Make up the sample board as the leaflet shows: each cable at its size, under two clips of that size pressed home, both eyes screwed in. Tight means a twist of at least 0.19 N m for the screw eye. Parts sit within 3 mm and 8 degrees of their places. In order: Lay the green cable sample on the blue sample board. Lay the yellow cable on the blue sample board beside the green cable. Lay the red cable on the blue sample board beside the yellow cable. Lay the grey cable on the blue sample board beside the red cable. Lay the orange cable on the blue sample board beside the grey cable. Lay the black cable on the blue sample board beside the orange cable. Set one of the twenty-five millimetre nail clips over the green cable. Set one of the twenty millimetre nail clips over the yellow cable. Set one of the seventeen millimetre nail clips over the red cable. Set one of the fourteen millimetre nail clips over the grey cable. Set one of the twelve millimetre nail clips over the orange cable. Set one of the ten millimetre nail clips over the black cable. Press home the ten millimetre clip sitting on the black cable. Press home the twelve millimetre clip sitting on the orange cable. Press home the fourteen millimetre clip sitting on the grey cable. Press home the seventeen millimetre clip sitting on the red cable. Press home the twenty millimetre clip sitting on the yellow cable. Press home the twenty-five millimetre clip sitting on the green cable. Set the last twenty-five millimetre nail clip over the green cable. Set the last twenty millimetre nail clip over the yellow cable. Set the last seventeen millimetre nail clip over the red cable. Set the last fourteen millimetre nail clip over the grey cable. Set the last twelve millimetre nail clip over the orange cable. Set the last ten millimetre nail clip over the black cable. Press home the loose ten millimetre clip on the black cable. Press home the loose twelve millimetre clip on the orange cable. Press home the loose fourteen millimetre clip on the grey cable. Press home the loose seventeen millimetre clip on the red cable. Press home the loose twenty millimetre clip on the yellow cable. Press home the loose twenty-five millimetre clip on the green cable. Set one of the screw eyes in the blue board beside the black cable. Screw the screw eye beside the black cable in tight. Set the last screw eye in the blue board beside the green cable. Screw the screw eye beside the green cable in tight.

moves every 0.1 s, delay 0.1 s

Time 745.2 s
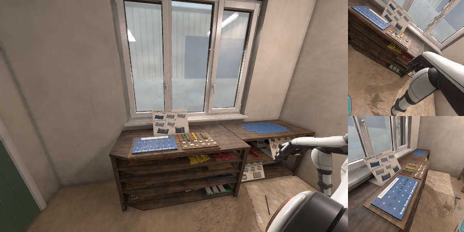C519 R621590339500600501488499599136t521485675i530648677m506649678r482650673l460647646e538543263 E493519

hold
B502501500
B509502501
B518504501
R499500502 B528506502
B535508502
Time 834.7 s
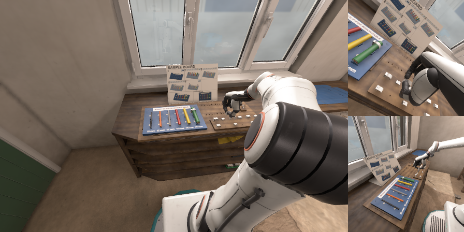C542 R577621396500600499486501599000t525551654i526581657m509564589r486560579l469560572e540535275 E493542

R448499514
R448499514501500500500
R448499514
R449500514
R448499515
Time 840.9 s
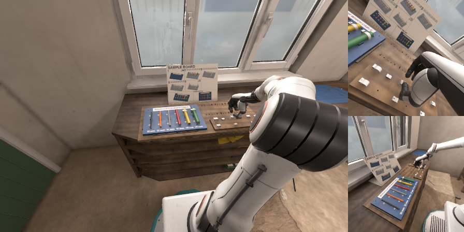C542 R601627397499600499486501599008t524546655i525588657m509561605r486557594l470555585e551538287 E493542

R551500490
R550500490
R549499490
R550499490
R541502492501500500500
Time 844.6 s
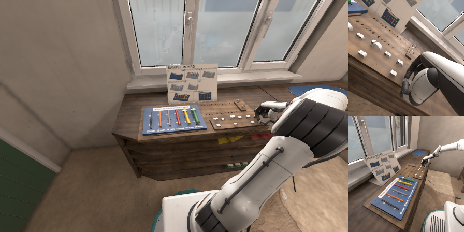C542 R640636391500600500485500599000t525551654i526581656m509562595r486557585l470557577e571547296 E493542

R499483499t501506498m500500496r499501496l500501497
R497472499
R491467500i501494498m500501497r500501497l500501497
R475474504
R459486506m500502498r500502498l500501499
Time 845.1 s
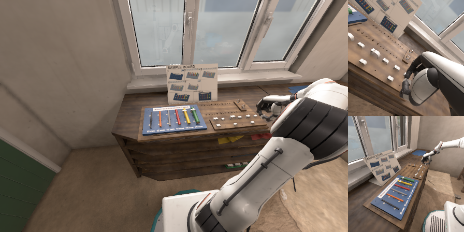C542 R635623391500600501485499599000t525551654i527581657m509563590r486558580l469559573e566544293 E493542

R450495507
R448498507
R447499508i500494497r499502499
R448499508500500500500
R448499507
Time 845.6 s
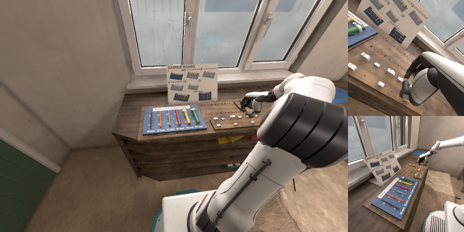C542 R607622396501600500486500599000t525551654i526581657m509564589r485561579l469559572e551538286 E493542

R448499507
R448499507
R449499507
R448499507
R448499508
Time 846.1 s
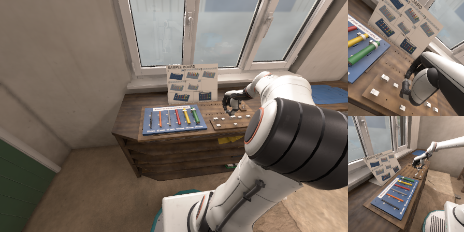C542 R578622399501600500486500599000t525551654i526581657m509564589r485561579l469559572e541535278 E493542

R449499508
R449499508
R449499507
R448500507
R449500507
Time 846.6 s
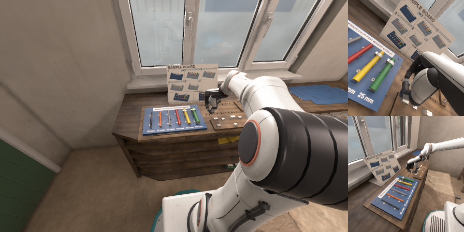C542 R550622404501600500486500599000t525551654i526581657m509564589r485561579l469559572e537535273 E493542

R449499508
R449499508
R448499508
R449499508
R449499507
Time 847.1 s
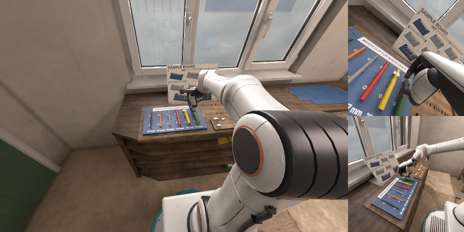C542 R521622408501600500486501599000t525551654i526581657m509564589r485561579l469559572e535535275 E493542

R450501507
R454503507501500500500
R469511504
R487516501
R498512500
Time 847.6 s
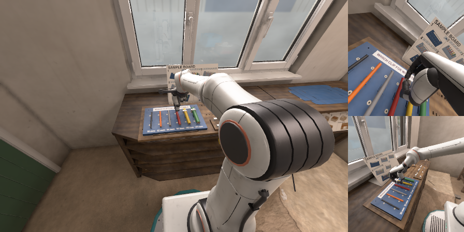C542 R502626411501600500486500599000t525551654i526581657m509564589r485561579l469559572e533536281 E493542

hold
R501499499
hold
hold
hold
R502500499
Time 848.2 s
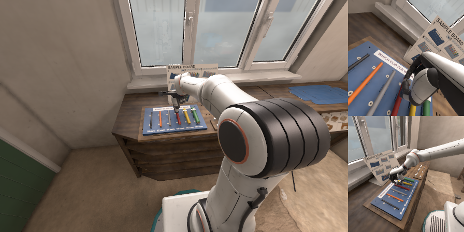C542 R501627411500600500486500599000t525551654i526581657m509564589r485561579l469559572e533536281 E493542

hold
hold
R501499500
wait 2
R500507500
R499514500
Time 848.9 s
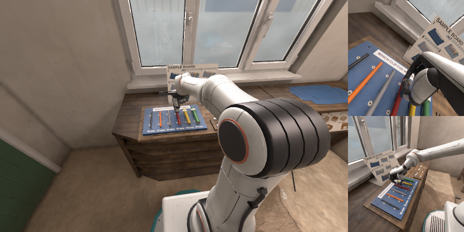C542 R502629411500600500486500599000t525551654i526581657m509564589r485561579l469559572e533536282 E493542

R499512500
R500504500
R501501499
R501502499
R500503499
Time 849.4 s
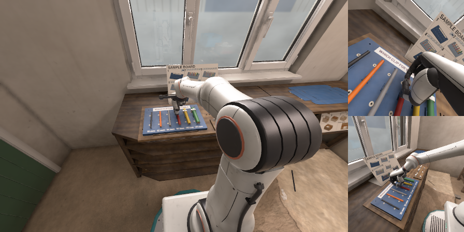C542 R501633411500600500486500599000t525551654i526581657m509564589r485561579l469559572e532536283 E493542

R500503499
R501502499
hold
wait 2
Rt501503499i501497498
Rt500499500i500499500
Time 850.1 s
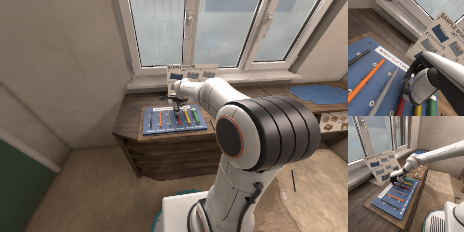C542 R501634411500600500486500599000t525551654i526581657m509564589r485561579l469559572e532536283 E493542

Ri500501500
Rt500498500i500502500
Rt500498500i500503500
Rt500497500i499503500
Rt500497500i499503500m500500501r500500501l500500501
